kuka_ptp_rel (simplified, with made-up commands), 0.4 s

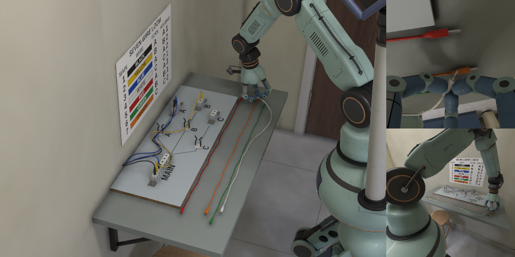R joints 35 44 95 -12 43 102, 359 -335 24, -23 -11 -97, -57 -79 23, 6, tips 0 -12 132, 8 6 131, -8 6 132. Torso joints 274. Base. Camera -9 1444 1254, 26 -75 -61, -94 -34 2

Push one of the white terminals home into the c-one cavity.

PTP_REL {A1 -7.69, A2 3.67, A3 -6.86, A4 -7.57, A5 10.12, A6 -19.59}
GRIP(0.0)
